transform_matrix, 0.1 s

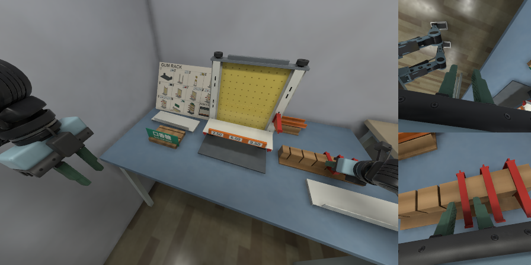R 510 -536 69, 64 -23 -73, -34 -94 -1, 32. L 378 251 242, -8 -21 -97, 97 -22 -3, 28. Base. Head 0 43. Camera 219 0 522, 73 0 -69, 0 -100 0
right matrix: 0.688 -0.338 0.642 0.510 -0.253 -0.941 -0.225 -0.536 0.680 -0.007 -0.733 0.069; gripper: 0.032
left matrix: 0.207 0.975 -0.082 0.378 0.951 -0.220 -0.215 0.251 -0.227 -0.034 -0.973 0.242; gripper: 0.028
base: 0.000 0.000 0.000
head: -0.001 0.758

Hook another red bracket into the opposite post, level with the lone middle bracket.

right matrix: 0.688 -0.338 0.642 0.509 -0.252 -0.941 -0.226 -0.536 0.680 -0.007 -0.733 0.063
left matrix: 0.207 0.975 -0.082 0.377 0.951 -0.220 -0.215 0.251 -0.227 -0.034 -0.973 0.242
